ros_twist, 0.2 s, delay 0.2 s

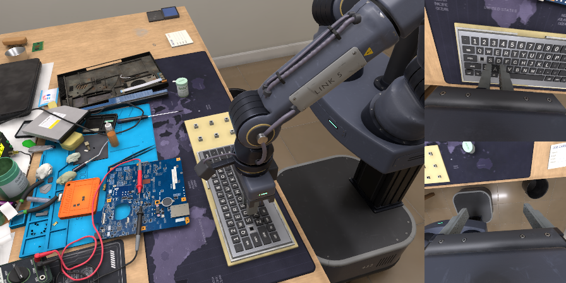R 392 -317 305, 0 0 -100, 0 -100 0, 110. L 494 270 60, 0 0 -100, 0 -100 0, 14. Base. Camera 634 619 596, -15 -71 -69, -97 26 -6

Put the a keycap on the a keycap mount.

right_twist: {linear: {x: 0.000, y: 0.000, z: 0.000}, angular: {x: 0.00, y: 0.00, z: 0.00}}
right_gripper: {position: 0.110}
left_twist: {linear: {x: 0.003, y: 0.025, z: -0.027}, angular: {x: 0.00, y: 0.00, z: 0.00}}
left_gripper: {position: 0.000}
cmd_vel: {linear: {x: 0.000, y: 0.000}, angular: {z: 0.00}}
